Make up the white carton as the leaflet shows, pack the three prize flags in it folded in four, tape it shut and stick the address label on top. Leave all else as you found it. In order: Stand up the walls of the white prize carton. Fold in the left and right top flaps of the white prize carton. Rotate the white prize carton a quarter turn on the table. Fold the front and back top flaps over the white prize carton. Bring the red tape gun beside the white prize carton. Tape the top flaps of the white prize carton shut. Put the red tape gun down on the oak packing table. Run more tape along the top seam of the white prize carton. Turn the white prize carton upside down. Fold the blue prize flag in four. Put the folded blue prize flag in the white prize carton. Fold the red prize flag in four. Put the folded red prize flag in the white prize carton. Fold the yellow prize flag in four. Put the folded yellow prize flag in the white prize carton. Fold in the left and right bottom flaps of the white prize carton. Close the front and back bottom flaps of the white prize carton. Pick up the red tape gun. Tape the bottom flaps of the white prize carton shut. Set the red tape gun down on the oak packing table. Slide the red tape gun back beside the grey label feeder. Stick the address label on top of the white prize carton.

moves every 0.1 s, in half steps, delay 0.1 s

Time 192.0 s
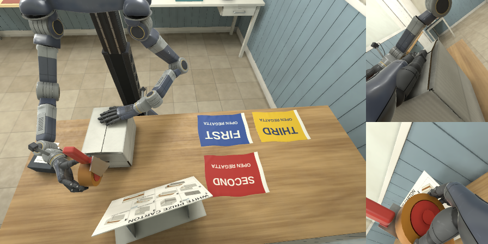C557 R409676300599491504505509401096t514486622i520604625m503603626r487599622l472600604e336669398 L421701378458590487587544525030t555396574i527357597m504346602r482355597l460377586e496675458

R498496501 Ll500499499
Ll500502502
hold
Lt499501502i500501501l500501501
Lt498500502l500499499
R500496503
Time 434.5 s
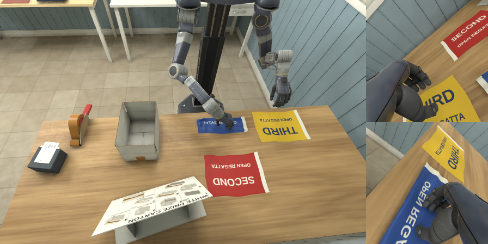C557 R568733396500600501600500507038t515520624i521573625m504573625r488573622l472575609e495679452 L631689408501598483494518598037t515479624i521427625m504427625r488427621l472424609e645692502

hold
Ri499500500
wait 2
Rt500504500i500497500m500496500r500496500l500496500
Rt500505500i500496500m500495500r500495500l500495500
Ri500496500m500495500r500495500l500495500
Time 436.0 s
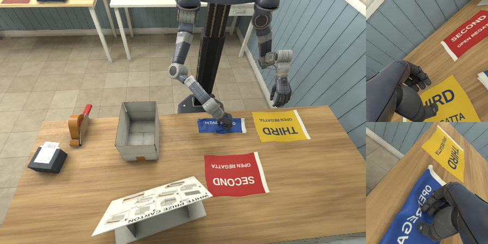C557 R567733396500600500600500506019t515528625i521563626m504560626r488559622l473560609e495679452 L631689408501598482494518598037t515479624i521427625m504427625r488427621l472424609e645692502

Rt500508500i500494500m500495500r500495500l500494500
Rt500507500i500493500m500494500r500495500l500494500
R497502502t500506500i500493500m500494500r500495500l500495500
Rt500508499i500492499m500494499r500495500
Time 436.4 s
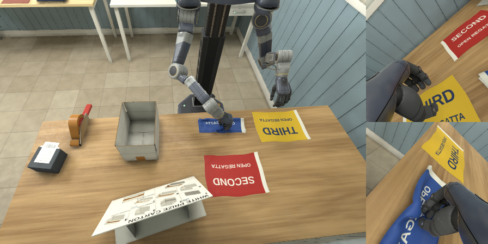C557 R568733397500600500600500507005t515536625i521558626m504554626r488553622l472552610e495679452 L631689408501598483494518598037t515479624i521427625m504427625r488427621l472424609e645692502

Rt500509499i500491498m500494499r500496500
R498500501t500507499i500495498m500498499
Rt502520493i499488496m500494497
R498502501t504534484i498481492m501490494
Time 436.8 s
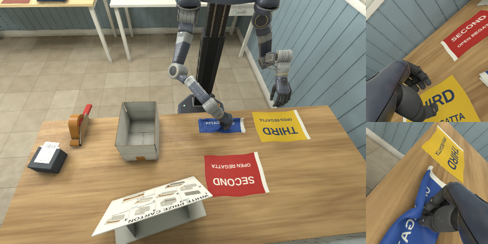C557 R568733397500600500600500507000t515538626i521552626m504551627r488548622l472549610e495679452 L631689408501598482494518598037t515479624i521427625m504427625r488427621l472424609e645692502

Rt506543475i498476488m501487493
hold
Rt505541476
Rt505540477i497476488
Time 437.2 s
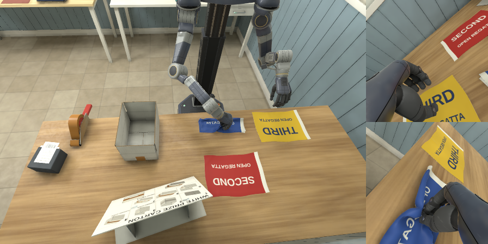C557 R567733396500600500600500507000t515541625i521551626m507549626r488547622l472549610e495679452 L631689408501598483494518598037t515479624i521427625m504427625r488427621l472424609e645692502

Rm498488493
hold
hold
hold
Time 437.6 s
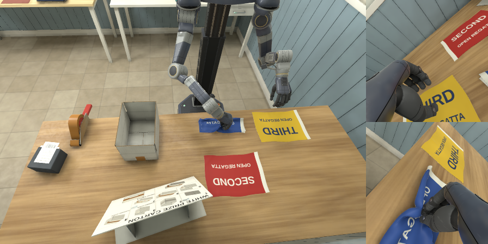C557 R567733396500600500600500507000t515542625i522552626m503549625r488547622l472549610e495679452 L631689408501598482494518598037t515479624i521427625m504427625r488427621l472424609e645692502

R500478503
R500454503
R498444501
R497446502t506536479
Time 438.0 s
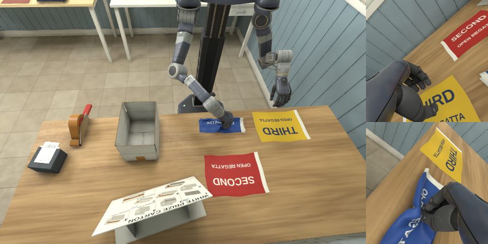C557 R568726396500600500600500507000t514546624i522551626m502548625r488547622l472549610e494678451 L631689408501598483494517598037t515479624i521427625m504427625r488427621l472424609e645692502

R497446502
R500446503
R500446503t507526484
R500446503t507524485
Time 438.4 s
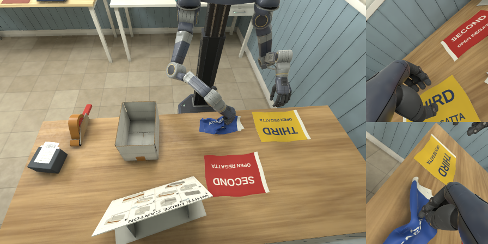C557 R567716397500600500600500507000t513556620i522547625m502548625r488547622l472549610e493676449 L631689408501598482494518598037t515479624i521427625m504427625r488427621l472424609e645692502

R498446501i497481490e494478482
R498446501e494476482
R500446503t502487505i499503501m502502500r500504500l500504500e497478482
R500446503
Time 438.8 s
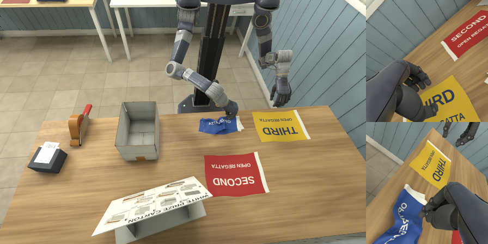C557 R567704397500600500600500507000t513556620i521547625m502548625r488547622l472549610e491672446 L631689408501598482494518598037t515479624i521427625m504427625r488427621l472424609e645692502

R500446503t502489504r500503500
R500446503t503501499i499493497m501497498
R498446501t502500499i500494498
R498450501t501499499i500495498m500498499
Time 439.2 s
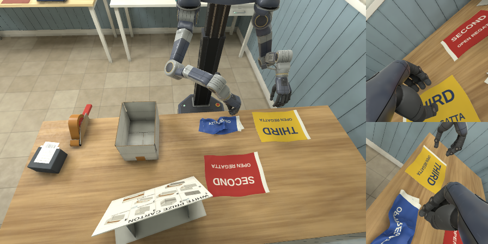C557 R568692397500600500600500506000t514555620i522550626m503550625r488551622l472553610e491667443 L631689408501598483494518598037t515479624i521427625m504427625r488427621l472424609e645692502

R500470503t500495501i500498500m500499500
R500490503t499491502i500501500m500501500
Rt499492501m500501500
Ri501502500
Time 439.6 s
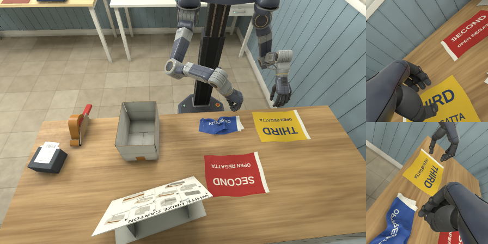C557 R568685397500600500600500507000t514553619i523548625m503549625r488551622l472553610e492664441 L631689408501598482494518598037t515479624i521427625m504427625r488427621l472424609e645692502

Rt498493502i502502501
Rt498493502m500501501
R497500502i502503502
Rt497493501
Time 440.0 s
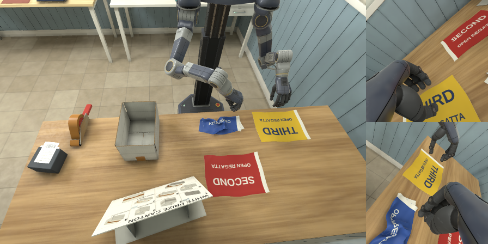C557 R568685397500600500600500507000t514552618i524548625m503549625r488551622l472553610e492664441 L631689408501598483494518598037t515479624i521427625m504427625r488427621l472424609e645692502

Ri501503501
hold
Rt496494501i502504501
hold
R498512501t496493501i502507502m500504501r500502500l500502500
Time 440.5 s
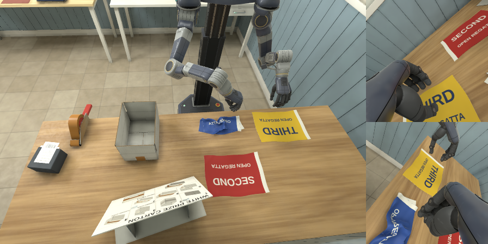C557 R567685397500600500600500507000t514551617i524548625m503548625r488551622l472553610e491664441 L631689408501598483494518598037t515479624i521427625m504427625r488427621l472424609e645692502

R499534498t496483503i503514504m499512503r499509500l499506500
R498548497t495472503i503525505m499519503r500519500l499518500
R498552497t495470503i503524504m498522502l501518500
R498552497t499482501i499516501m501513499l501512500
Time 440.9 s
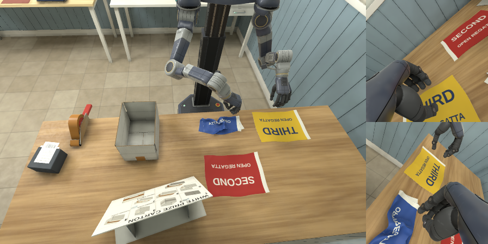C557 R567692396500600501600500506008t511536619i527560628m502558627r487560622l471560610e492667442 L631689408501598482494518598037t515479624i521427625m504427625r488427621l472424609e645692502

R499552498t502492502i498508501m501508499r500506500l501507499e498514511
R499552498t503498502r500504500
R498552497t502500502i498504499
R499550498t502501501i498502498
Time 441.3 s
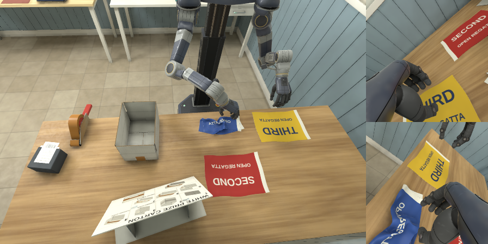C557 R567704395500600501600500507041t511518622i525575629m503573626r487573622l472574609e492671445 L631689408501598483494518598037t515479624i521427625m504427625r488427621l472424609e645692502

R499550498497500500500t502501501i498501498m501500499
R498552497i498498498
R498552497t501501501i499497499
R498552497i499497499
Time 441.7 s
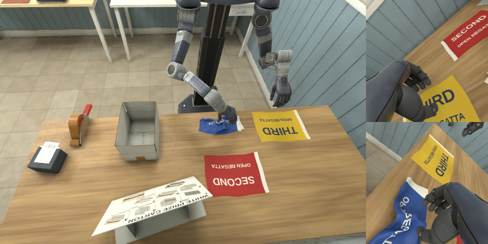C557 R567716394500600500600500507040t514519623i523576627m504573625r488574622l472575609e493675448 L631689408501598482494518598037t515479624i521427625m504427625r488427621l472424609e645692502

R498552497
R499538498t501501501i499499499
R500516500
hold
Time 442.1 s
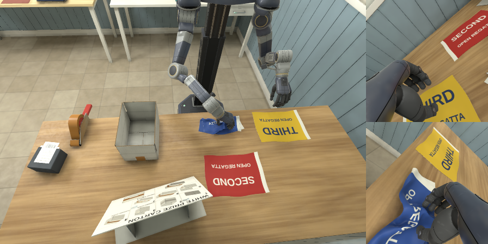C557 R567727393500600500600500507038t514520624i522573626m504573625r488574622l472575609e495677450 L631689408501598483494518598037t515479624i521427625m504427625r488427621l472424609e645692502

hold
hold
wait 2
R500496503
hold
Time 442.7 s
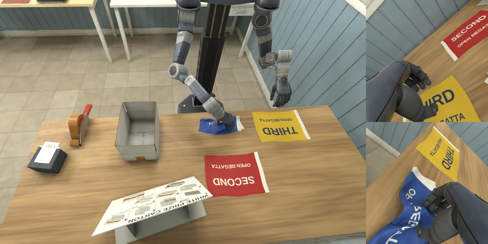C557 R567727393500600499600500507037t515521624i521573626m504573625r488574622l472575609e495677450 L631689408501598483494518598037t515479624i521427625m504427625r488427621l472424609e645692502

hold
hold
R498510501
R498522501
R500526503
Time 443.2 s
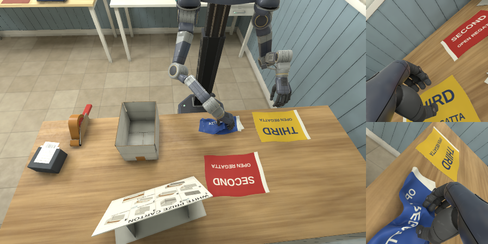C557 R567728393500600499600500507037t515521624i521573626m504573625r488574622l472575609e496677450 L631689408501598482494518598037t515479624i521427625m504427625r488427621l472424609e645692502

R500524503
R500514503
hold
hold
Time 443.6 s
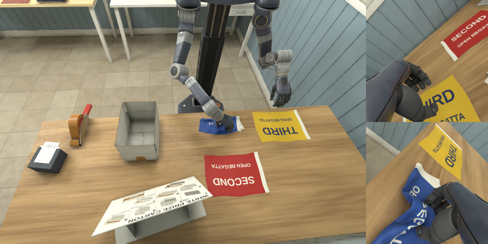C557 R567732393500600499600500507037t515521624i521573625m504573625r488574622l472575609e497678450 L631689408501598482494518598037t515479624i521427625m504427625r488427621l472424609e645692502

Rm500501501
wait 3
Rt500505500i500495500m500496501r500495500l500494500
R497500502m500496500
Rt500505500i500495500m500495500r500495500l500494500
Rt500504500i500495500m500495500r500495500l500495500
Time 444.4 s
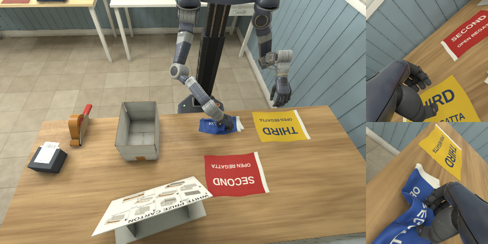C557 R567732393500600499600500507030t515524624i521569626m504570625r488570622l472571609e497678450 L631689408501598482494518598037t515479624i521427625m504427625r488427621l472424609e645692502

Rt500504500i500495500m500495500r500495500l500495500
Rt500504500i500494500m500495500r500495500l500495500
R498502501t500504500i500494500m500495500r500495500l501495500
Rt500504500i500494500m500495500r500495500l501495500
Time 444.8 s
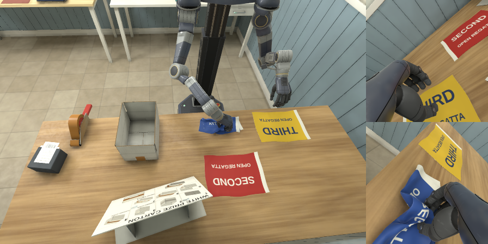C557 R567732393500600499600500507020t515529624i521563626m504564625r488564622l472565609e497678451 L631689408501598482494518598037t515479624i521427625m504427625r488427621l472424609e645692502

Rt500505500i500494500m500496500r500494500l500495500
Rt500505500i500494500m500496501r500494500l500496500
Rt500505500i500493500m500496501r500494500l500496500
Rt500506500i500493499m500495500r500494500l500495500
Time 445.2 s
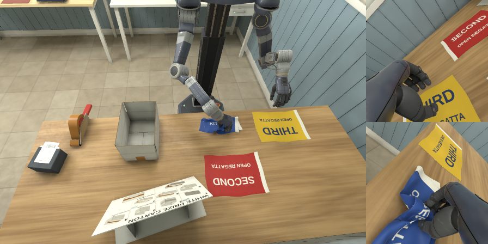C557 R567732393500600499600500507008t515534625i521556626m504558625r488556622l472558609e497678450 L631689408501598482494518598037t515479624i521427625m504427625r488427621l472424609e645692502

Rt500506500i500492498m500494500r500494500
R497500502t500507499m500494499r500494500l500495500
Rt501505498i499497499m500499499l500495500
Rt501512497i499494498m500497499
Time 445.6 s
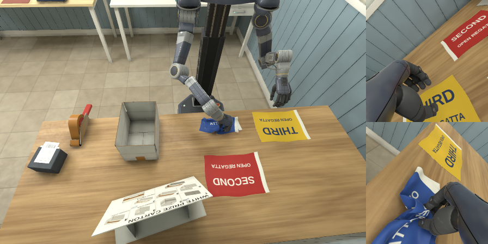C557 R567732393500600499600500507003t515535626i522552626m504554626r487549622l472553609e497678450 L631689408501598482494518598037t515479624i521427625m504427625r488427621l472424609e645692502

R498502501t502517495i498491497m500496498
Rt502520494i498489496m500494498
Rt502520493
hold
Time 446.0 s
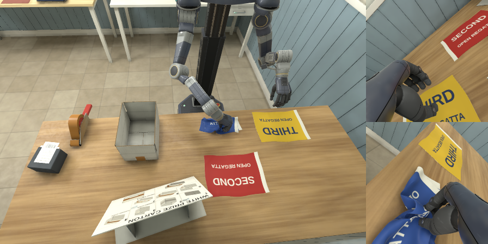C557 R567732393500600499600500507002t514536626i520551626m503555626r487548622l472549609e497678450 L631689408501598482494518598037t515479624i521427625m504427625r488427621l472424609e645692502

Ri500489496
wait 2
R500498503
R500484503
R498466501
R498456501
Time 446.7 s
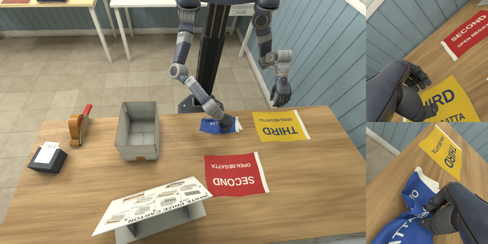C557 R567729393500600499600500507001t514536625i522551626m503554626r487547622l472549609e496677450 L631689408501598483494517598037t515479624i521427625m504427625r488427621l472424609e645692502

R500456503 L498498504
R498456501
R498456501
R498458501
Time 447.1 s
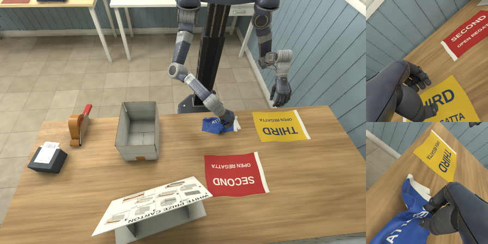C557 R567720393500600499600500506001t514536625i522551626m503554626r487547622l472549609e495676449 L631689408501598482494518598037t515479624i521427625m504427625r488427621l472424609e645692502

R498460501
R500474503
hold
hold
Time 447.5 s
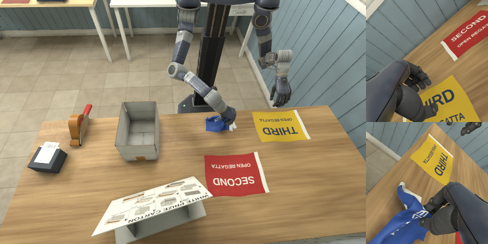C557 R567714393500600499600500507001t514536625i522551626m503554626r487547622l472549609e494674448 L631689408501598483494518598037t515479624i521427625m504427625r488427621l472424609e645692502

hold
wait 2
R498528501 L492500496502502499500t500499500r500503500l500503500
R498556501 L483502491503502500500t501491499i500504500m500502500
R500568503 L479504489503502500500t500497500i500503500m500503500
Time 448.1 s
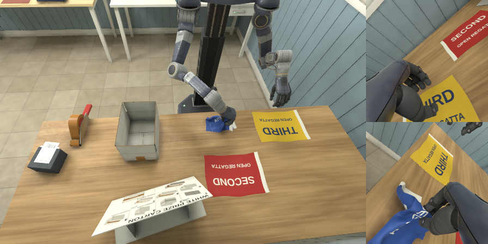C557 R567716393500600499600500507001t514536625i522551626m503554626r487547622l472549609e495675448 L630689408501599483494517598037t515479624i521427625m504427625r488427621l472425609e645691501

R498562501i498490496e508506507 L480504490503502500500t501493499i500504499
R500538503t502512495i499497498m501500498r499505500l499505501e504502502 L481504492504504499500t501484496i500509498m500506499
R497506502t501498498i500509500m501509499r500513500l499512501 L481504492t500502501i500500501m500501500
R492466503t501489499i500516500m500512499r499520500l500519501 L482504489503504500500i500497501m500499500
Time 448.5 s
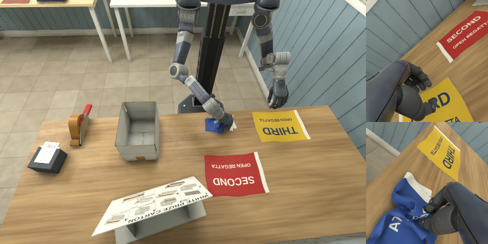C557 R567729393500600500600500507001t514536625i521550625m504554626r487548622l472550609e496677450 L626690405501599486496514599022t516469623i521433624m504431625r488429621l472427609e647690497

R486438501t501486500i500518500m500514500r500515500l501518500 L482502489503504500500
R480436497500508500500i500514499r501509499l501511499 L480502490503502500500
R479448499500516500500t500496500i500506499m500504500r501505500l501505499 L480504490503502500500
R478462497502524499500i500501500 L480504490502504499500
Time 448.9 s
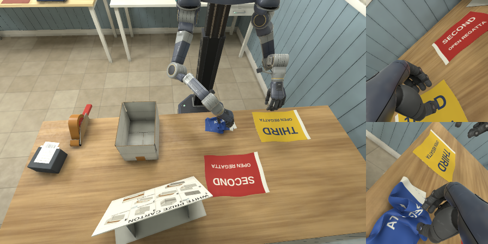C557 R564719392500600499600500504030t515524624i521568626m504569625r487567622l472571610e493676450 L622691402500599488498512599030t515475625i521430625m504430625r488429621l472427609e648688493

R476476495502530499500r500502500 L480502490502504499500
R476480495500534500500 L481504492503504500500
R476480495500534500500 L481504492503504500500
R476482495500532500500e483506513 L482502489503502500500e509488478
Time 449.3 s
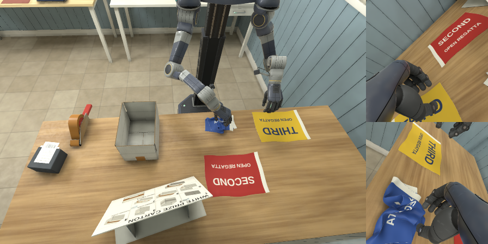C557 R559712391500600500598500482031t515524624i521570626m504570625r488570622l473573609e489678453 L618692400500600491501509600030t515476625i521430625m504430625r488429621l472427609e648687489

R476480495500532500500 L482502489503502500500
R476480495500532500500 L480504490503504500500
R478480497500532500500 L480504490503504500500
R476480495500532500500 L480504490503504500500
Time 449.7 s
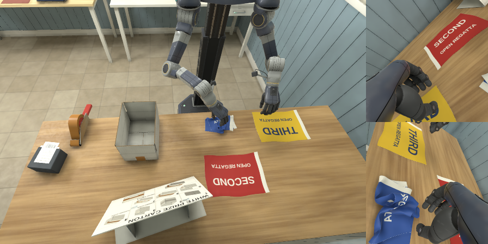C557 R554708390500600500591500458031t515524624i521570626m504570625r488570621l473573609e485681457 L614693397500600493504507600030t515476625i521430625m504430625r488429621l472427609e649685484

R478482494500532500500 L483504491
R478482494500532500500 L483502491503502500500
R476480495500532500500 L483502491504504499500
R476480495501532502500 L480504490
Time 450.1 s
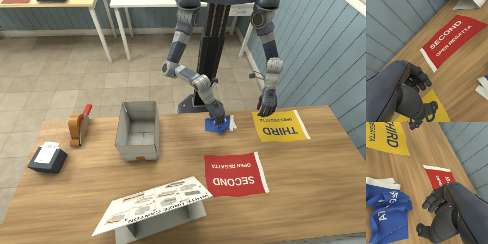C557 R549704388501600500577499437031t515524624i521570626m504570625r488570621l473573609e484682460 L610694395500600496506504600030t515476625i521430625m504430625r488429621l472427609e649683480

R478480497501532502500 L482504489502502499500
R478480497500532500500 L482504489503504500500
R476482495500532500500 L483504491503504500500
R478480494500532500500e496496495 L481502492503502500500
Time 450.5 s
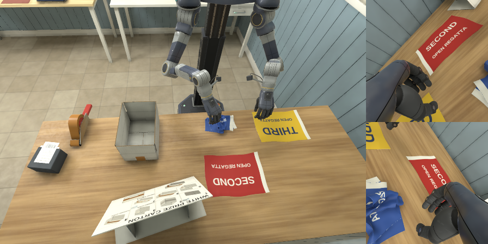C557 R543699387501600500556500417031t515524624i521570626m504570625r488570621l473573609e485684462 L605696392500600498509501600030t515476625i521430625m504430625r488429621l472427609e648681475

R479480496500530500500 L481502492503502500500
R486488498498520501500 L489502496
L497500500
hold
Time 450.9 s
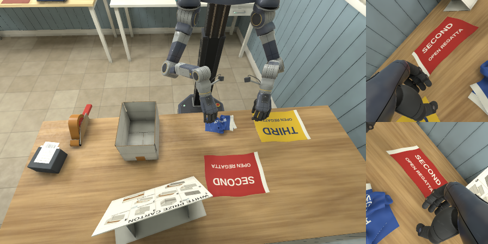C557 R539697385501600500541500409031t515524624i521570626m504570625r488570621l473573609e484683461 L602696390500600500510500599030t515476625i521430625m504430625r488429621l472427609e647680472

hold
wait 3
R500500503
hold
hold
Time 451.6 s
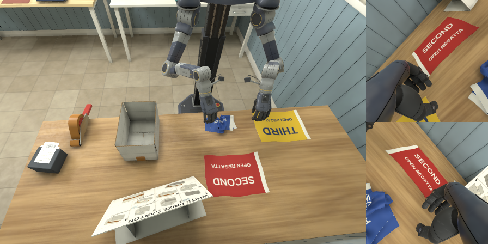C557 R540697386500600500540500409031t515524624i521570626m504570625r488570621l473573609e484683461 L602696390500600500510500599030t515476625i521430625m504430625r488429621l472427609e647680472

hold
R492518503500506500500l500499500 L488522504500496500500l500501500
R482538503500512500500 L478546507500494500500
R480544503500512500500r500499500 L473556508500492500500e482518516
R480542503500512500500 L475556507500490500500e483516513
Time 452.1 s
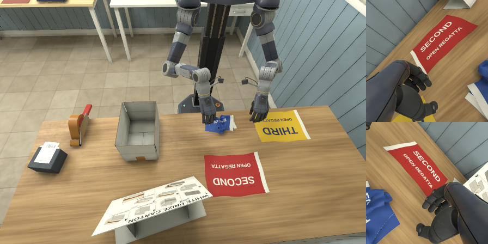C557 R538701386500600500536500407031t515524624i521570626m504570625r488571621l472572609e485686465 L600702390500600500508500600031t515476625i521430625m504430625r488429621l472428609e645682474

R480544503500514500500 L475554507500490500500e480518513
R480544503500514500500 L475554507500492500500e480518513
R480544503500514500500 L475554507499492498500e480516513
R480544503500514500500 L476556508499490498500e478516511
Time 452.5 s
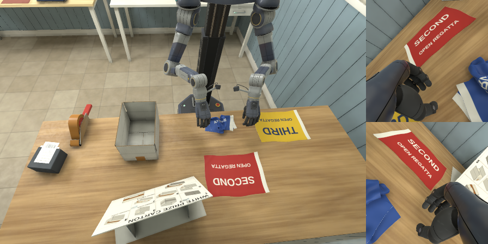C557 R533711386500600500527500404031t515524624i521570626m504570625r488570621l472572609e486690471 L594714391500600501501499600031t515476625i521430625m504430625r488429621l472428609e640686477

R480542503500512500500 L475554507498490501500e479514509
R481540502498512501500 L475550507498492501500
R490524503498508501500 L486530505500496500500
R497506502
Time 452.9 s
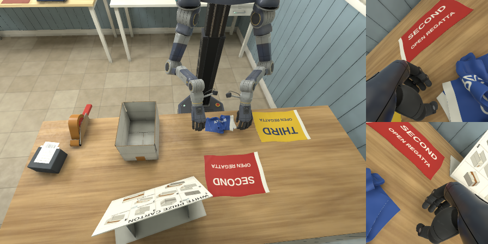C557 R529721386500600500517500401031t515524624i521570626m504570625r488570621l472572609e488693477 L588726392500600500494500600031t515476625i521430625m504430625r488429621l472428609e636690480

L501498502
R501498502500500500500
L500500503
L500510503
L501518502
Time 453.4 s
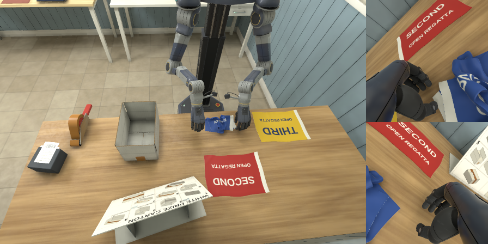C557 R529722386500600500516500401031t515524624i521570626m504570625r488570621l472572609e488693478 L588728393500600500494500600031t515476625i521430625m504430625r488429621l472428609e635690480

L501522502
L500522503
L500512503
hold
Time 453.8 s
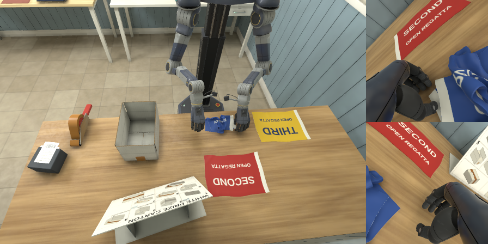C557 R529722386500600500516500401031t515524624i521570626m504570625r488570621l472572609e488693478 L588733393500600500494500600031t515476625i521430625m504430625r488429621l472428609e634691481

L501500502
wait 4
Lt499500499
L502500499
hold
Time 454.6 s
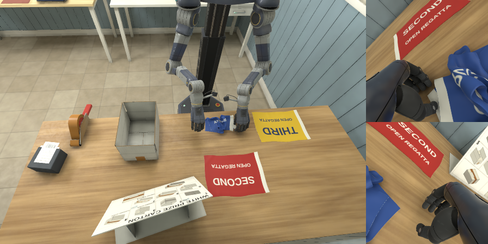C557 R528722386500600500516500401031t515524624i521570626m504570625r488570621l472572609e488693478 L588733393500600500494500600031t515476624i521430625m504430625r488429621l472428609e634691481

L501500502
hold
L500500503
Lt500500501i500501500
L500502503
hold
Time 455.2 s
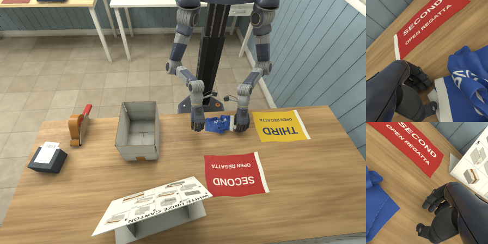C557 R528722386500600500516500401031t515524624i521570626m504570625r488570621l472572609e488693478 L588733392500600500494500600030t515476624i521431625m504430625r488429621l472428609e634691481

L500504503t500495500i500504500m500505500r500505500l500505500
Li500504500
Lt501495500i500504500m500505500r500505500l501505500
L503502500t501495500i500504500m500505500r500505500l501505500
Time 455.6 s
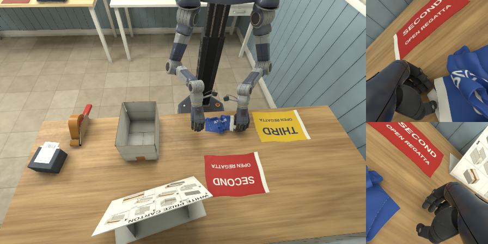C557 R528722386500600500516500401031t515524624i521570626m504570625r488570621l472572609e488693478 L588733393500600500494500600024t514473625i521434625m504435625r488434621l472432609e634691481

Lt501494500i500504500m500505500r500505500l500505500
Lt501494500i500505500m500505500r500505500l500505500
Lt500494500i500505500m500505500r500505500l500505500
Lt500493499i500505500m500505500r500505500l500505500
